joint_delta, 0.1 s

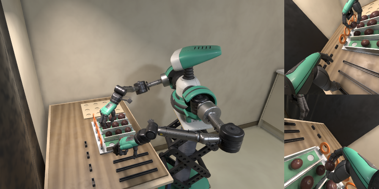R joints 73 9 -59 85 46 -73 22, 561 113 974, 6 5 -100, 75 65 8, 33, tips 15 23 124, 24 70 125, 6 70 125, -10 42 56, -22 42 51. L joints 86 98 -79 118 91 -46 0, 465 379 978, 9 -3 -100, -94 34 -10, 71, tips 14 -4 125, 24 -90 126, 7 -89 125, -10 -40 66, -21 -39 59. Torso joints 241. Base. Camera 501 1096 1681, -13 -88 -45, -99 12 4

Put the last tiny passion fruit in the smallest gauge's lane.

R492447477466465518525485t501511498i499495499m500496499r500500500l500500500 L500500500500500500500501t500500500i500500500m500500500r500500499l501500499 B500500500
